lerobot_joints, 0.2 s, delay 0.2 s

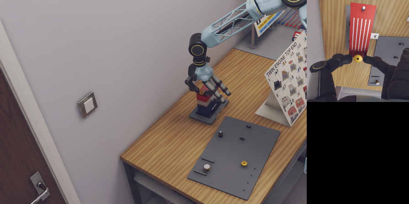R joints 29 54 47 91 -46 56 -157, 794 19 160, 0 0 -100, -98 -18 0, 27, tips 0 -27 158, 30 124 157, 0 24 160, -30 125 157. Torso joints 557. Camera -174 1180 1424, 58 -50 -65, -73 -66 -14
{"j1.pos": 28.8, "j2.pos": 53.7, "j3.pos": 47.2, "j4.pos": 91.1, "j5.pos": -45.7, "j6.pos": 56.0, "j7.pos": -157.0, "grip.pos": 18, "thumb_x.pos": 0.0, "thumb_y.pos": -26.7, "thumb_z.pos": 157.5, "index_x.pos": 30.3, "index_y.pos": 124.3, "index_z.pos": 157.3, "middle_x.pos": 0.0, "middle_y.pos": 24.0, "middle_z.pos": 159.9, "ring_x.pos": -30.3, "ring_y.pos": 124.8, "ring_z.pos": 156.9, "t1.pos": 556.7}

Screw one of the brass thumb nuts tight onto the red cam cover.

{"j1.pos": 28.0, "j2.pos": 53.3, "j3.pos": 45.9, "j4.pos": 91.1, "j5.pos": -44.7, "j6.pos": 55.3, "j7.pos": -152.0, "grip.pos": 14, "thumb_x.pos": 0.0, "thumb_y.pos": -22.9, "thumb_z.pos": 157.5, "index_x.pos": 30.3, "index_y.pos": 124.4, "index_z.pos": 157.3, "middle_x.pos": 0.0, "middle_y.pos": 21.0, "middle_z.pos": 160.1, "ring_x.pos": -30.3, "ring_y.pos": 124.6, "ring_z.pos": 157.2, "t1.pos": 556.7}
